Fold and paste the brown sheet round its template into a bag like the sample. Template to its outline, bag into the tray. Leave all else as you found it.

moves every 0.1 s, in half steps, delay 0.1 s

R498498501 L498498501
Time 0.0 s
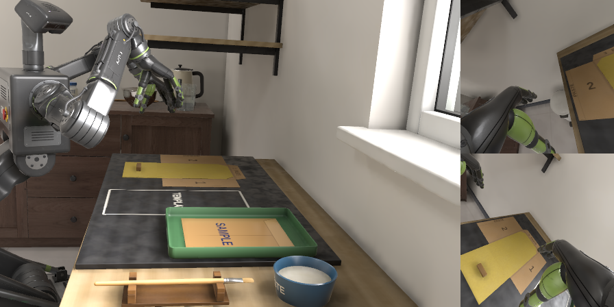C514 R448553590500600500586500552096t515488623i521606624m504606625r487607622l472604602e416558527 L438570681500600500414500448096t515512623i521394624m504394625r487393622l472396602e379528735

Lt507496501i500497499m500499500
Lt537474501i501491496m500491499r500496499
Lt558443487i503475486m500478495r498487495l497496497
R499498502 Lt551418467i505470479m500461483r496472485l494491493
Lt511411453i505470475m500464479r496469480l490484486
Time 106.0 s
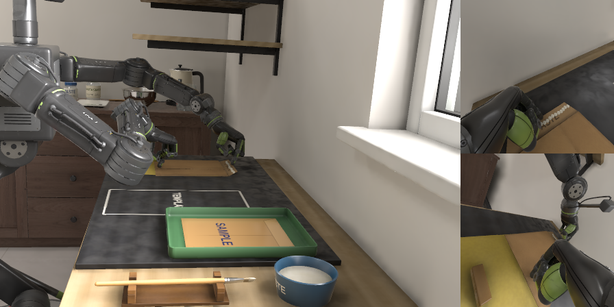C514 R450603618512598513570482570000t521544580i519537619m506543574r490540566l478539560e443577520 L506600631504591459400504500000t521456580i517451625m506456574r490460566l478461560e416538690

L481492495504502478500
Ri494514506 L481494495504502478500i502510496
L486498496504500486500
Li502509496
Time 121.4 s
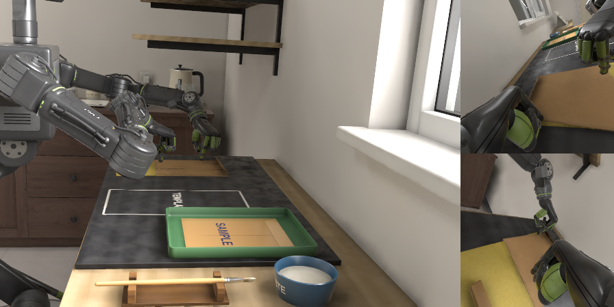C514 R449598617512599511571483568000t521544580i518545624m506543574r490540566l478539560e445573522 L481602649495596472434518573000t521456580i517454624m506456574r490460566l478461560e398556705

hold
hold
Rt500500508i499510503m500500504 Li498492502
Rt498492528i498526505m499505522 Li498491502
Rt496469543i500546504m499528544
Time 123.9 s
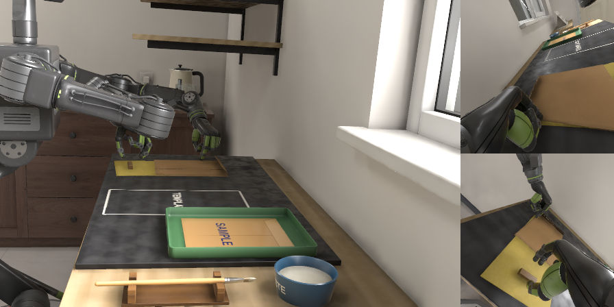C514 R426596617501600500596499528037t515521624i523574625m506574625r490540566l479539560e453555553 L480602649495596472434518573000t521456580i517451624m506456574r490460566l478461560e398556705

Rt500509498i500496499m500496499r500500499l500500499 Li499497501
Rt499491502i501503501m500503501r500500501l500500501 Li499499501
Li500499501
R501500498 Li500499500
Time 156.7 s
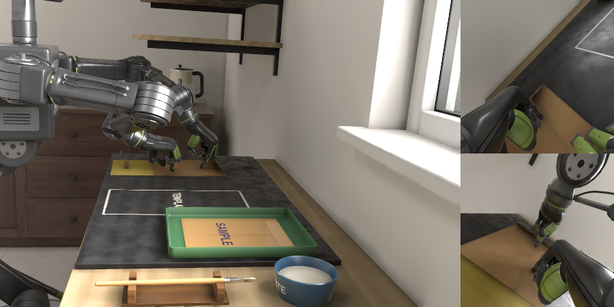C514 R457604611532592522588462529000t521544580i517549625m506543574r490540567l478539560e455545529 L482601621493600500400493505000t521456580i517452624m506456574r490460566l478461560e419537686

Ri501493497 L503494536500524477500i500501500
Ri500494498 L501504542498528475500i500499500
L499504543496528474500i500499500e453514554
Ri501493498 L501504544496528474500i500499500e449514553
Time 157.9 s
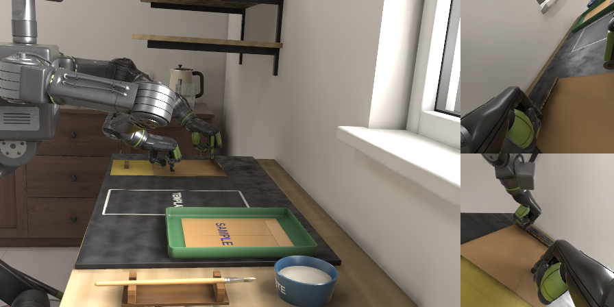C514 R458604611533592521588462528000t521544580i518548625m506543574r490540567l478539560e455545529 L489600640531595493416531545000t521456580i518452625m506456574r490460566l478461560e402540706

Ri501491497 L535496507
L535504507
L533510507
L522508504
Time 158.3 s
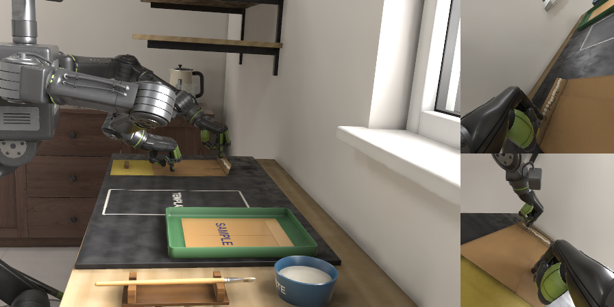C514 R458604611533592521588462529000t521544580i517548624m506543574r490540567l478539560e455545529 L497598642531595493416531545000t521456580i518452625m506456574r490460566l478461560e405537702

Ri501491496
L502502501
hold
hold
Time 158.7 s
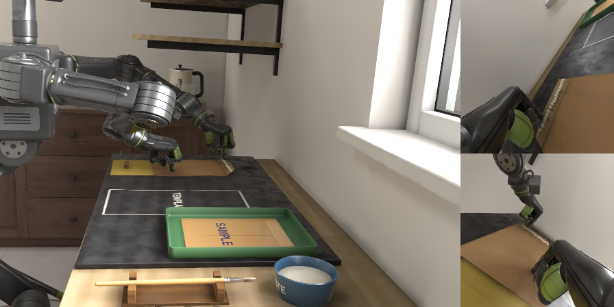C514 R458604611533592521588462529000t521544580i517547624m506543574r490540567l478539560e455545529 L500599643531595493416531545000t521456580i518452625m506456574r490460566l478461560e407537701

hold
Ri501492496e498516501 L494476500498500501500e495474505
L484458504494500507500
Ri501493496 L468462512488500515500
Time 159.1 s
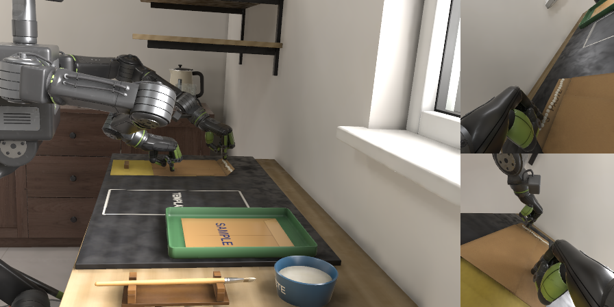C514 R458604611533592521588462529000t521544580i517546624m506543574r490540567l478539560e455545529 L499598643531595493416531545000t521456580i518452625m506456574r490460566l478461560e407536701

L450486518479500524500
L445498521476498527500
L442506516476498527500
L430520507482500520500
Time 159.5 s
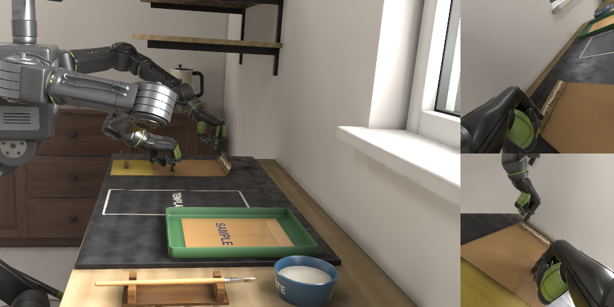C514 R458604611533592522588462529000t521544580i517548624m506543574r490540567l478539560e455545529 L489593646517597481412523541000t521456580i518452625m506456574r490460566l478461560e401526705

L422532498491502512500
Ri501491497 L432540492
Ri501493498 L451544491499500504500e477522517
Ri501491497 L475542493
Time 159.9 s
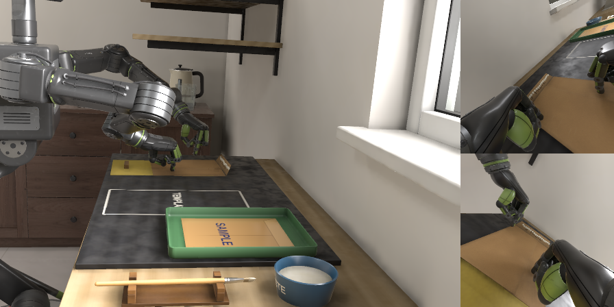C514 R458604611533592521588462529000t521544580i517547624m506543574r490540567l478539560e455545529 L473599646507596473410518540000t521456580i518452625m506456574r490460566l478461560e393529712

Ri502490496 L493536496
Ri502490496 L498530499
Ri501492497 Li499499500
Li499498501
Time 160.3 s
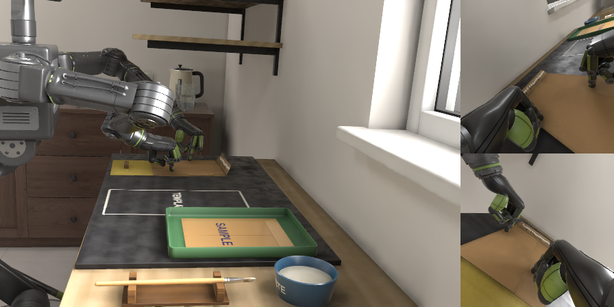C514 R457604611533592521588462529000t521544580i518547624m506543574r490540567l478539560e455545529 L471602646508596472410519539000t521456580i518453624m506456574r490460566l478461560e391532713

hold
R500532494
R500510494i501493497
R505486495494498507500
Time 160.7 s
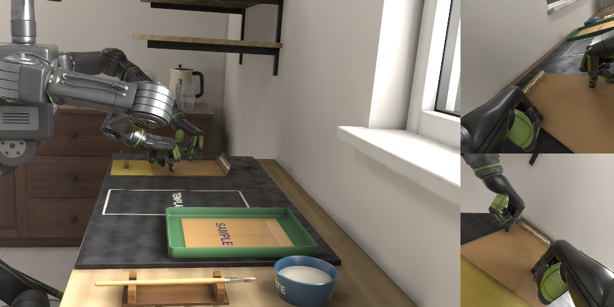C514 R457604611532592521588462529000t521544580i517548624m506543574r490540567l478539560e455545529 L471602645508596472410520540000t521456580i517453624m506456574r490460566l478461560e391532713

R524472504494492507500e502458484 L496528501i499498501
R545466516493484504500
R566478525490474506500i500501500 Li499495502
R583490532488468507500i500502501
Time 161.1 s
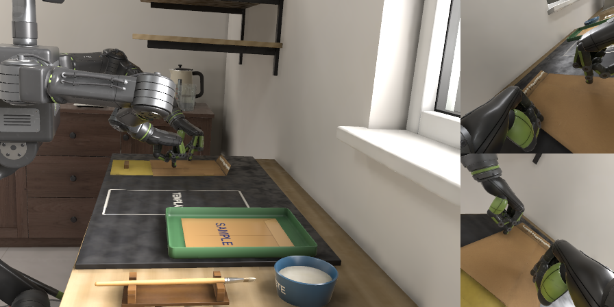C514 R462600612527594518588468536000t521543581i518543623m506543574r490540567l478539560e455539526 L471603645508596472410519540000t521456580i518455624m506456574r490460566l478461560e391533713

R591498532488464507500e497460489 Li499495502
R591500532488464507500e499460510 Li499494502
R590500534488464507500i499502501e501460527
R585500532490466508500i499502501e501460542 Li498493502
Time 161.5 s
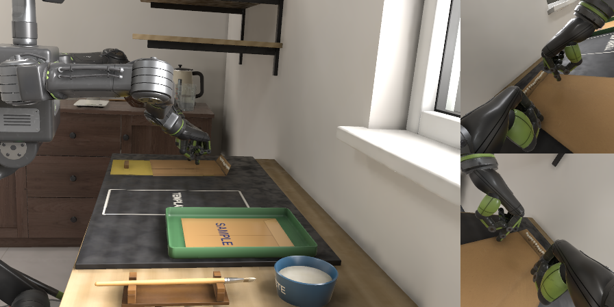C514 R479599619518597515577477559000t521544580i518545624m506543574r490540567l478539560e455530525 L471602645508596472410519540000t521456580i518455624m506456574r490460566l478461560e391533713

R564508523495478505500 Li498492502
R542516513498490501500
R522526504500496500500i500501500
R508524500
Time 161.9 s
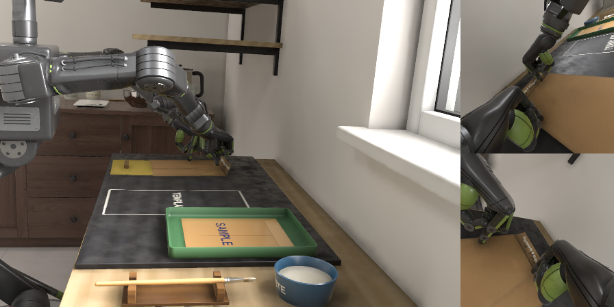C514 R492600625512599512567483572000t521544580i517547624m506543574r490540567l478539560e455526533 L471603645508596472410519540000t521456580i518455624m506456574r490460566l478461560e391532713

R501522498
R499528496i499503501
R499530496i499504502
hold
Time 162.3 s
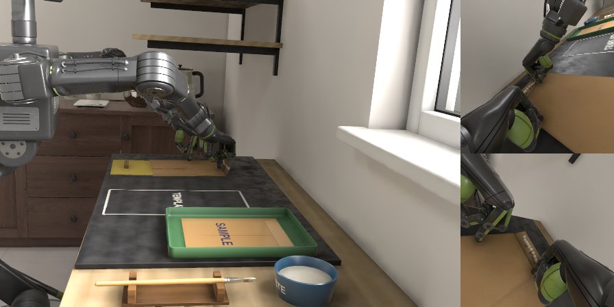C514 R494603625513598514566481573000t521544580i518545623m506543574r490540567l478539560e456528533 L471603645508596472410519540000t521456580i517454624m506456574r490460566l478461560e391533713

Ri499504502 Li498492502
hold
R497530495
R495534495
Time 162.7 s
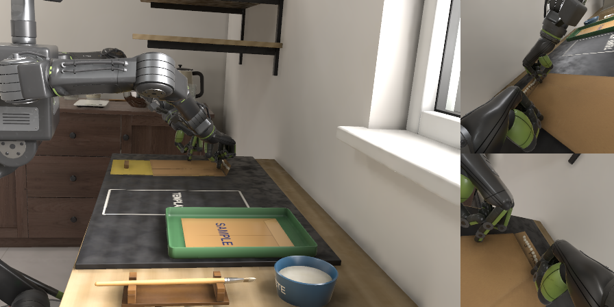C514 R494603625513598514566481573000t521544580i518545623m506543574r490540567l478539560e456529533 L471603645508596472410519540000t521456580i517453624m506456574r490460566l478461560e391533713

R493538494 Li498492502
R485540494 Li498491502
R475542491i499505501
R463542492495500505500i499505501
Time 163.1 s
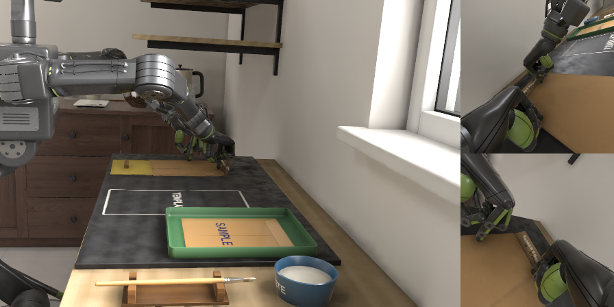C514 R493603625514598514566480572000t521544580i517547624m506543574r490540567l478539560e456530531 L470603645508596472410519540000t521456580i517453624m506456574r490460566l478461560e391533713

R453540492i500503501
R444540494i500499500
R442540491i501493498
R442538491i502486497
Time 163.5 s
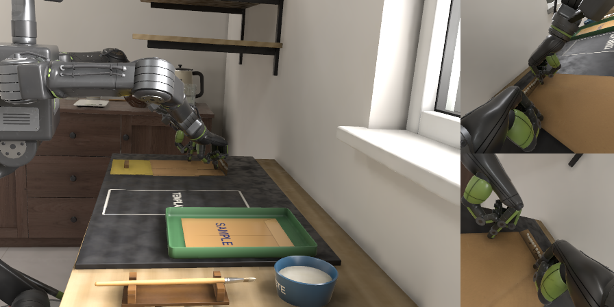C514 R488604623515598514567480572000t521544580i515560627m506543574r490540567l478539560e455532528 L471603645508596472410519540000t521456580i517454624m506456574r490460566l478461560e391533713

R442538491i503479496 Li498490503
R444538492i504472494
R443538489i505470494 Li498488503
R442540485i505468492
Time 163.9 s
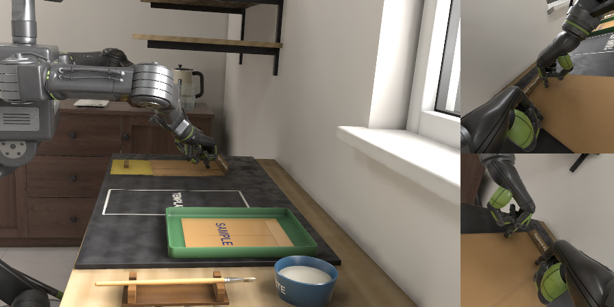C514 R479604622516598515566478571000t521544580i514570628m506543574r490540567l478539560e455535525 L471603645508596472410519540000t521456580i517453624m506456574r490460566l478461560e391533713

R442542483i505470492
R444542483i506466490
R442542485 Li498488503
R442542485i506464488
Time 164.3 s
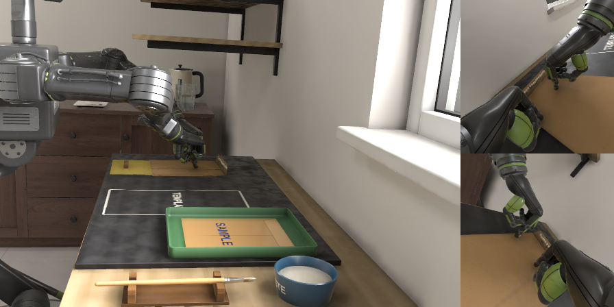C514 R470603620517597516566477571000t521544580i515565628m506543574r490540567l478539560e455536522 L470603645508596472410519540000t521456580i517453624m506456574r490460566l478461560e391533713

R442544483
R443544481i505470488
R443544481i505474489 Li498487503
R443542481i505476489
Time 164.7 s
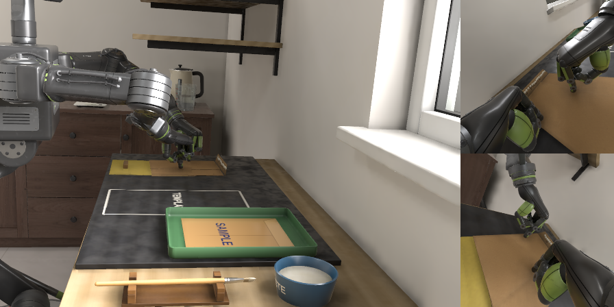C514 R462603619517597516566477572000t521544580i517551625m506543574r490540567l478539560e454538521 L470603645508596472410519540000t521456580i517453624m506456574r490460566l478461560e391533713

R442542483
R442540483i505476489 Li497486503
R442538483i504478489 Li497485503
R444538483i504478489 Li497484503
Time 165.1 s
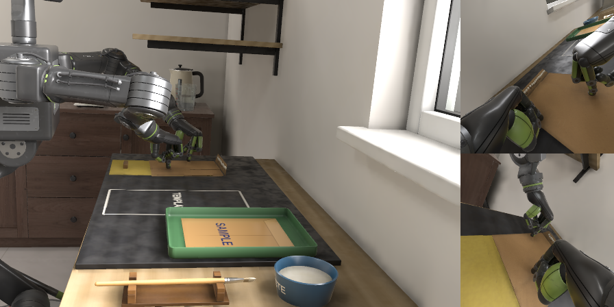C514 R453603617516598515566478572000t521544580i517547624m506543574r490540567l478539560e454540521 L470603645508596472410519540000t521456580i517454624m506456574r490460566l478461560e391533713

R448536484
R460536486i504478488
Ri504480489
Ri504481490
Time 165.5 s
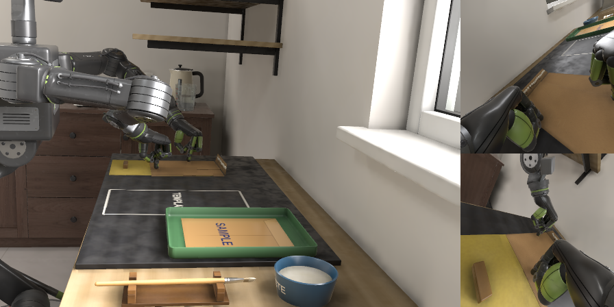C514 R446603615515598515566479572000t521544580i518545623m506543574r490540567l478539560e454542522 L470603645508596472410519540000t521456580i517453624m506456574r490460566l478461560e391533713

Ri504480489
Ri504481489
hold
hold
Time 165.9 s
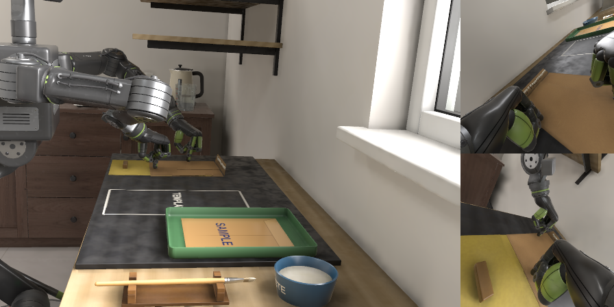C514 R445603615515598515566479572000t521544580i518544623m506543574r490540567l478539560e454542522 L470603645507596472410519540000t521456580i517453624m506456574r490460566l478461560e391533713

Ri503484491
R490538491 L504520507
R495538495 L505496505
R501540498i503486492 L511468505501498502500
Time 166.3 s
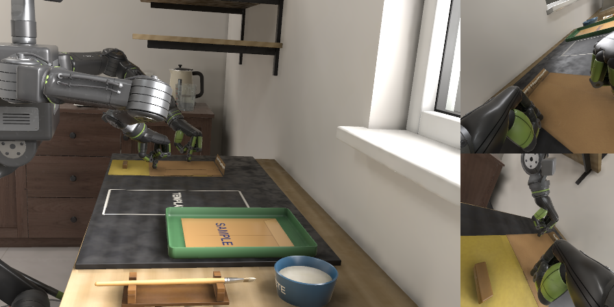C514 R445603615514598515566479572000t521544580i518542622m506543574r490540567l478539560e454542522 L470603645507596472410519540000t521456580i517452625m506456574r490460566l478461560e391533713

R499540496 L531454492497490505500i499494501
Ri502492495 L546460481493482511500i501506499e536474474
Ri501495497 L563474471491476512500i501508498
Ri501497498 L574484470488472513500i501507498
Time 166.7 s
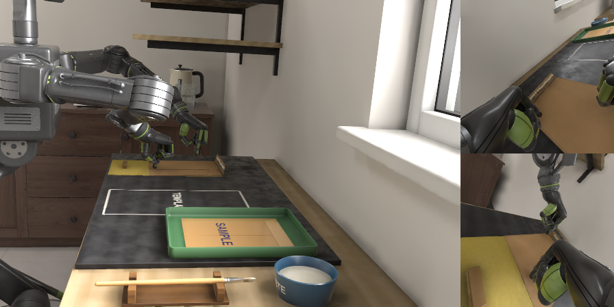C514 R447604617513598514566481572000t521543580i520534618m506543574r490540567l478539560e455541523 L475596644505595470407515533000t521456580i516445626m506456574r490460566l478461560e395529711

Ri500498499 L578486469488470515500
Ri500500501 L578488469488470515500
Ri500501501 L574492470490472514500
Ri499503502 L565500472491476512500
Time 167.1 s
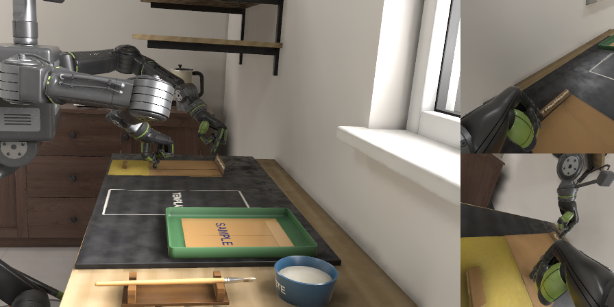C514 R447603617513598514566481572000t521543580i520535618m506543574r490540567l478539560e455541523 L492593637501592462401506511000t521456580i517452625m506456574r490460566l478461560e407529700

Ri499504502 L557514473e542514449
Ri499505503 L545530477
Ri499507503 L524538486
Ri498509504 L504540491
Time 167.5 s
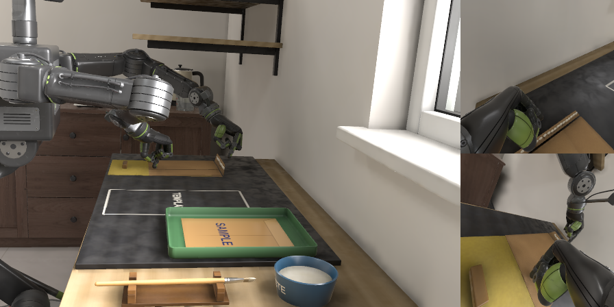C514 R446603616513598514566481573000t521543581i519536620m506543574r490540567l478539560e455541523 L504596630499591458400500501000t521456580i517452625m506456574r490460566l478461560e416532689

Ri498512505 L488524497501510496500
Ri498512504 L482508497504520493500
Ri498513505 L482498499504528491500
Ri497515505 L482494497504532491500
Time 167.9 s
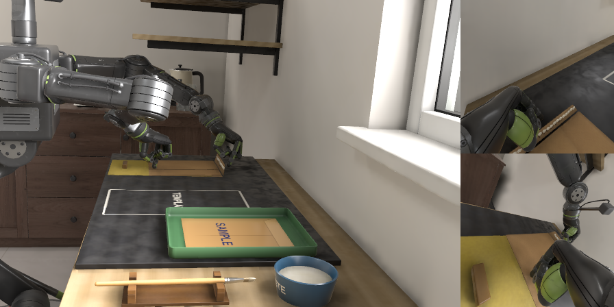C514 R446603616513598514566481573000t521542581i519538621m506543574r490540567l478539560e454541522 L502601629499591459400502508000t521456580i517452625m506456574r490460566l478461560e416537689

Ri497515505 L482494497504534491500
Ri497517505 L483494495505534489500
Ri497518506 L483498495505534489500
Ri497518506 L482500497504536491500
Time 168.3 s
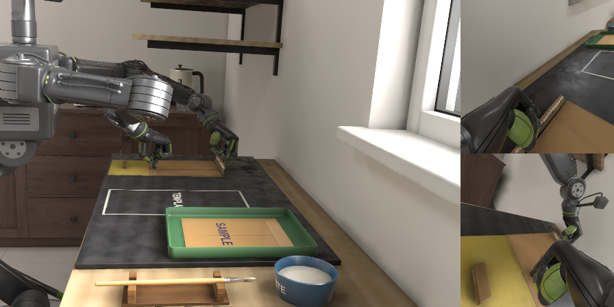C514 R445603616512598514566481573000t521542581i519540621m506543574r490540567l478539560e454541522 L499600628497593463405508529000t521456580i517452625m506456574r490460566l478461560e414542693

Ri497519506 L482504497504536491500i500501500
Ri496520506 L482508497505536489500e496522501
Ri496520506 L485514500504532491500
Ri496521506 L487516501504528493500
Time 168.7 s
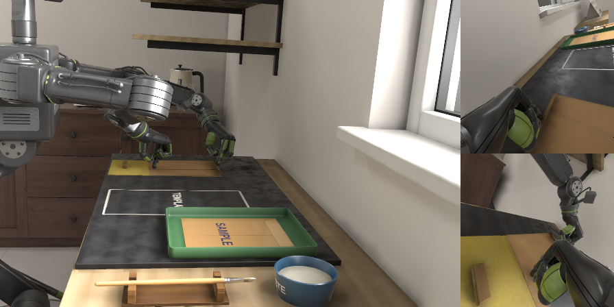C514 R446603616513598514566481573000t521544581i519540621m506543574r490540567l478539560e454541522 L494600627495595468419515556000t521456580i517452625m506456574r490460566l478461560e412548693

Ri496522507 L487516501504526493500
Ri496523507 L485520500506526493500
Ri496524507 L488522499505518497500
Ri496525507
